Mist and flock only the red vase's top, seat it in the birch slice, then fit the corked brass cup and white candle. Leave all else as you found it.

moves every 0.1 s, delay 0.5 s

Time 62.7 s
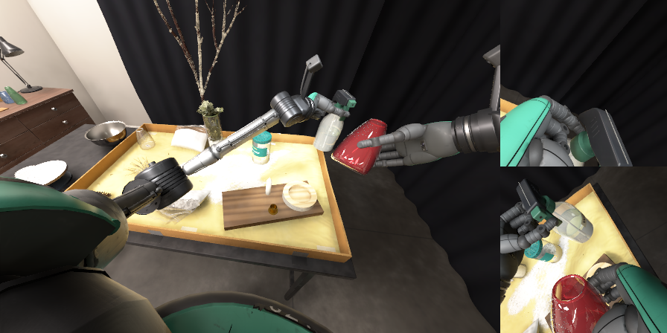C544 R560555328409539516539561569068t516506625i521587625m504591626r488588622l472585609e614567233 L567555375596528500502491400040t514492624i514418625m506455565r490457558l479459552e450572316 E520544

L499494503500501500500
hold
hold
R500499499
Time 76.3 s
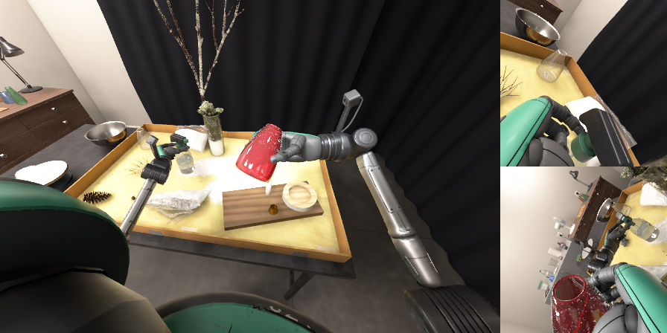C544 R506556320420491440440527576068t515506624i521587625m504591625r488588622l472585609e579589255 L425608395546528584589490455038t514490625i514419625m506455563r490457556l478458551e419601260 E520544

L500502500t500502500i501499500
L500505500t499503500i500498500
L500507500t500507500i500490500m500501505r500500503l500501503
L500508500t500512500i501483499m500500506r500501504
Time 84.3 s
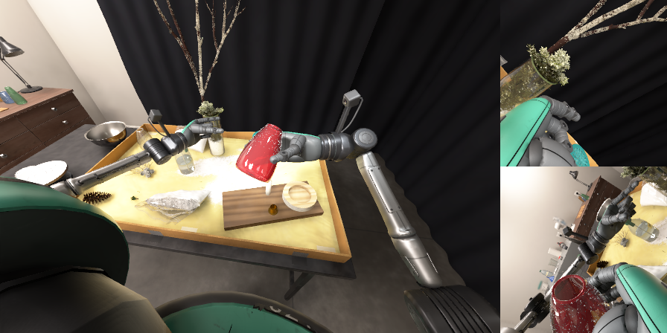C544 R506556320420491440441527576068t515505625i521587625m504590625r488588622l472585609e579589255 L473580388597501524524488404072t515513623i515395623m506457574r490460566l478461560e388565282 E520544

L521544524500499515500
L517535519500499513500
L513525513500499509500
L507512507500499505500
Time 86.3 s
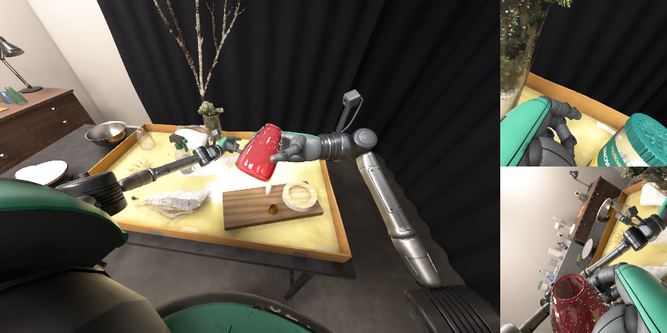C544 R506556320420491440440527576068t516506624i521587625m504591626r487588622l472585609e579589255 L491620410587542526528500404078t515513623i519394624m505447607r489459593l480463576e416574305 E520544

L513502502
L522504503
L528506504
L528505505
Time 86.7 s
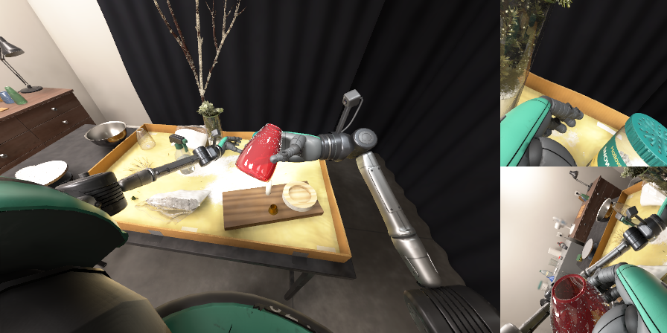C544 R506556320420491440440527576068t516506624i521587625m504591626r488588622l472585609e579589255 L491620410587542526528500404096t515513623i521395624m504397625r487398622l472401605e416574305 E520544

L526503505
L523502506
L522502506
L521502506
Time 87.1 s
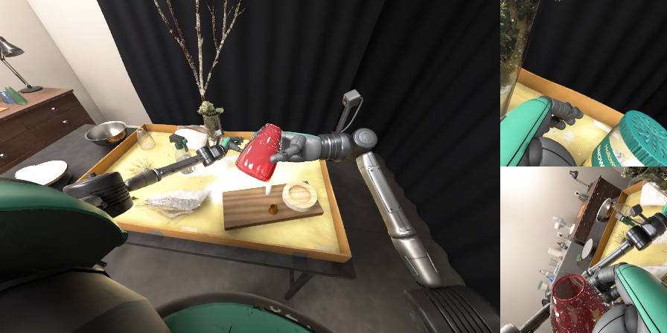C544 R506556320420491440440527576068t516506624i521587625m504591626r488588622l472585609e579589255 L497622411587542526528500404096t515513623i521394624m504394625r487393622l472396602e422576307 E520544

Rt499522498m500492499 L519501505
L514501504
hold
hold
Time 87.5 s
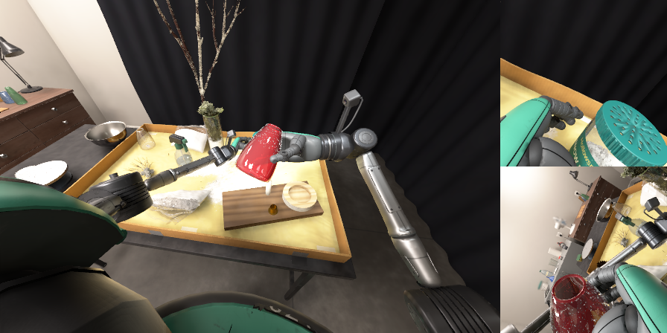C544 R506556320420491440440527576068t516506624i521587625m504591626r488588622l472585609e579589255 L507623413587542526528500404096t515513623i521394624m504394625r487393622l472396602e431578309 E520544

hold
Lt500495501i500508501m500506500r500505500l500503502
hold
Lt500494501i500507500m500506500r500505500l500503502
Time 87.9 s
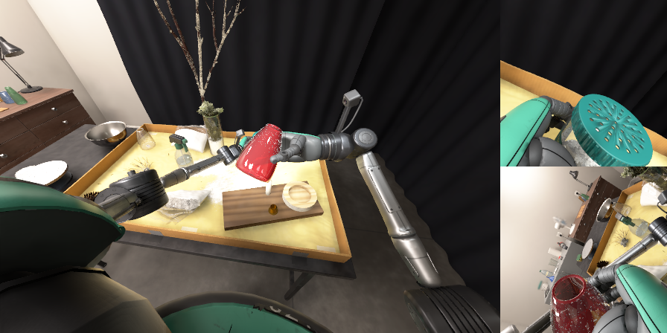C544 R506556320420491440440527576068t515505624i521587625m504590625r488588622l472585609e578589255 L513624415587542526528500404096t515513623i521394624m504394625r487393622l472396602e437578311 E520544

Lt500493500i500505500m500506500r500504500l500504502
Lt500493500i500506500m500506500r500505500
Lt499499500i500501500m500506500r500505500l500504502
Lt500493501i500504500m500501500r500506500l500506502
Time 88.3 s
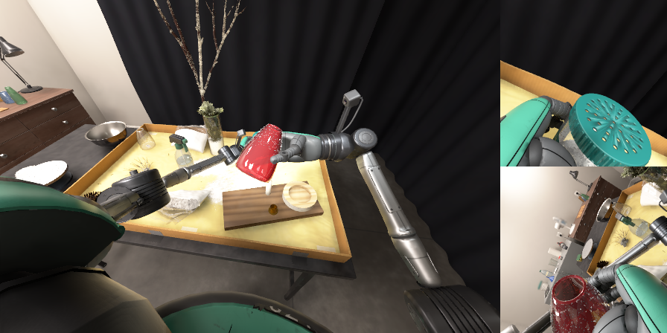C544 R506556320420491440440527576068t515505624i521587625m504590625r488588622l472585609e579589255 L514624415587542526528500404096t515511623i521397625m504395625r487395622l472397603e437578311 E520544

Rt501523498 Lt500478501i500511501m500504500r500507500
Lt501463499i500518501m500508500
Lt502458497i500521501m500510500
Lm500511500r501506500
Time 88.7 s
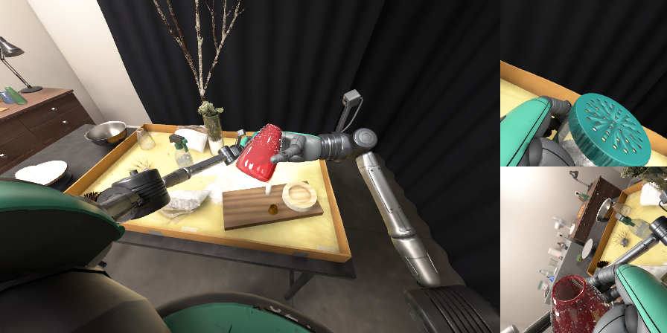C544 R506556320420491440440527576068t515505624i521587625m504590625r488588622l472585609e579589255 L513624415587542526529500404085t515504624i521405625m504404625r487401622l472403606e437578311 E520544

Lt501459497i499523501m500512500l500501501
Li499523500
hold
hold
R503504510501504497500 L500490500
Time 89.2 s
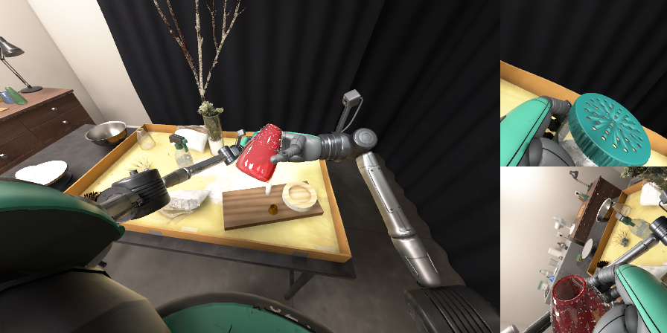C544 R506556320420491440440527576068t515505624i521587625m504590625r488588622l472585609e579589255 L513624415587542526529500404082t516502624i521405625m504404625r487405621l472409608e437578311 E520544

R507509521502508493500 L500479500
R512515534503514490500 L500470501e483488505
R514518543505517487500t502523498 L500467501e483484507
R515521548505520485500 L500463506e486479510
R515520550505520484500 L499459510e490474513
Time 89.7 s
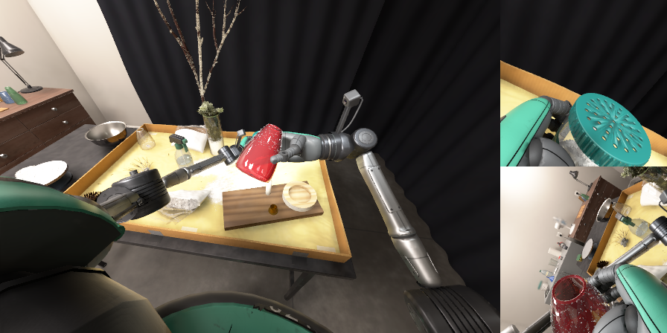C544 R506556321420491441441527576068t515505624i521587625m504590625r488588622l472585609e579589255 L513624415587542526529500404082t516502624i521406625m504405625r487405621l472410609e437578311 E520544

R515522550505521484500 L498454515500499500500e493468516
R515521550506521484500 L498449518
R515522550506521484500 L498447520
R514521550506521485500 L497446520
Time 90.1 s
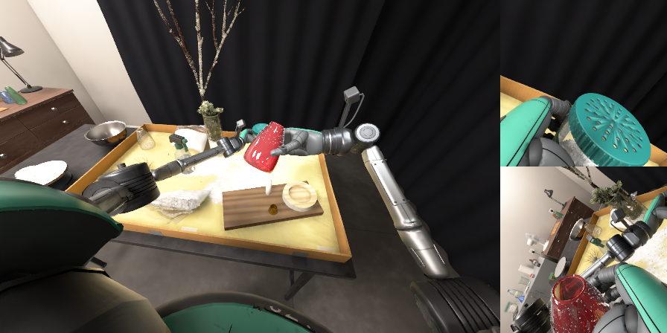C544 R510563336410507457461530587068t515505624i521587625m504590625r488588622l472585609e581586257 L513612415587543526529500404082t516502624i521406625m504405625r487405621l472410609e432574312 E520544

R514522550506521484500 L498446520500499500500
R513522550506521484500 L498447520e509461511
R513522550506521484500 L499450518500499500500e511464509
R512521550506521485500 L498454517e511470505
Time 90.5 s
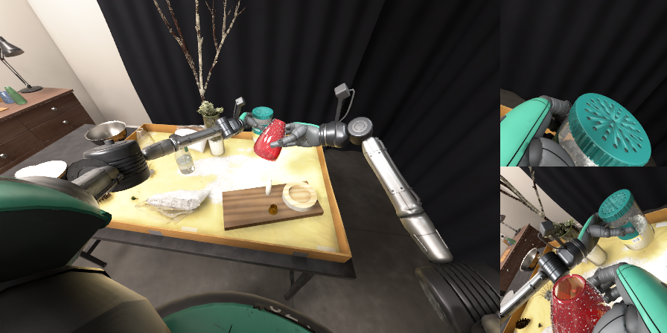C544 R516573357406529484493529596068t516506624i521587625m504590625r488588622l472585609e583581262 L513594422587542527530500404082t516502624i521406625m504405625r487405621l472410609e429562318 E520544

R511521548505520485500 L498466512e510481504
R510519545505519486500 L499476508
R507515535504515489500 L499488504
R504510523503510492500e482485513
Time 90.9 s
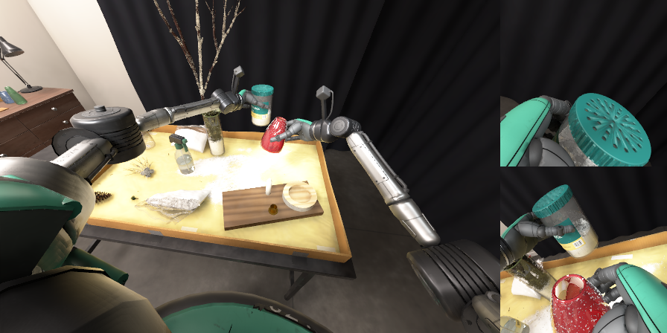C544 R522582378414549513525519595068t516506624i521587625m504590625r488588622l472585609e580576268 L512573430586542528530500405082t516502624i521406625m504405625r487405621l472410609e431546323 E520544

R502504511502506495500e492489507
Re498495503
hold
hold
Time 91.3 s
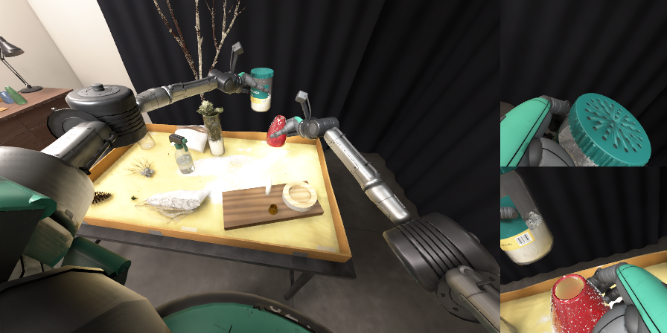C544 R528591398431562537551506586068t516506624i521587625m504590625r488588622l472585609e571570276 L512561435586543528531500405082t516502624i521406625m504405625r487405621l472410609e434537325 E520544

Rt499523498
L500500499504499502500
L501501498510499505500
L503502496516500508500e493517497
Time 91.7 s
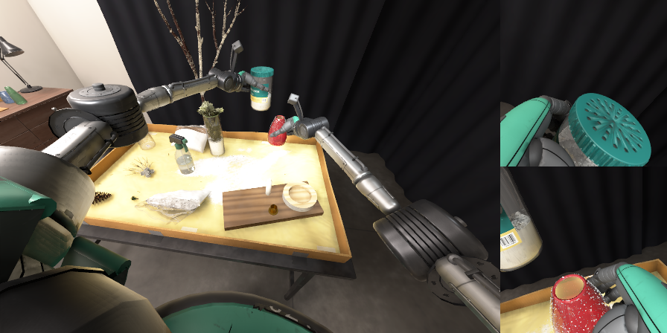C544 R529593403437565543557501582068t516505624i521587625m504590625r488588622l472585609e566566279 L512560435586542528531500405082t516502624i521406625m504405625r487405621l472410609e435537325 E520544

L504502494519501510500e493533495
L502501494521500512500e496543493
R500499500 L502500495523500512500t500459496i500522500r500507501e501546490
L503499494526500514500e507547488
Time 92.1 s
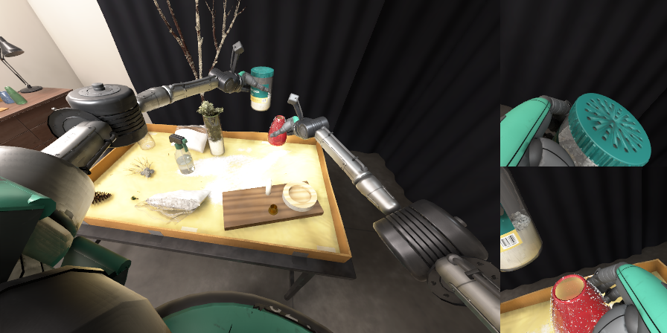C544 R529594403437565543557501582068t515505624i521587625m504590625r488588622l472585609e566566279 L512561435584543531532507405082t516502624i521406625m504405625r487405621l472410609e434537325 E520544

L505498492530500516500
L507495489533500518500
L508494486535500519500
L508493485536500519500
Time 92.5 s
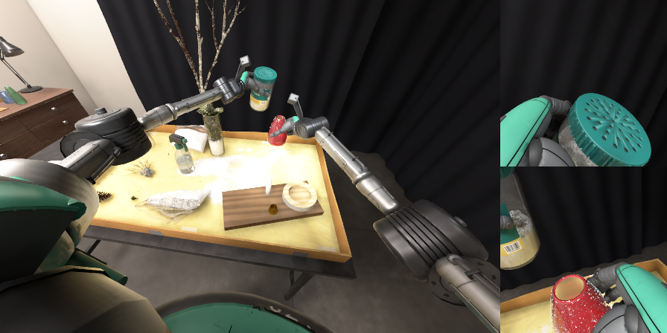C544 R529593403437565543557501582068t515505624i521587625m504590625r488588622l472585609e566566279 L513561433579545541528533410082t516502624i521406625m504405625r487405621l472410609e432547323 E520544

L509494482537500520500r501506500e557542471
L511494479538500521500
L513490476541500522500
L515489474541500522500
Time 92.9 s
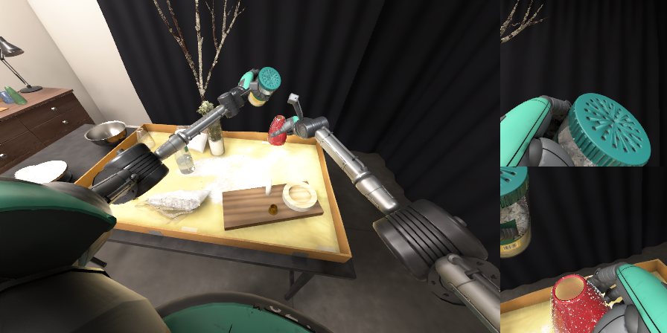C544 R529593403437565543557501582068t515505624i521587625m504590625r488588622l472585609e566566279 L515559430568539562514576436082t515502624i521406625m504405625r487405622l472410609e440571315 E520544

L516488472541500521500
L516486472541500521500
L514484476541501522500
L511482482541501523500
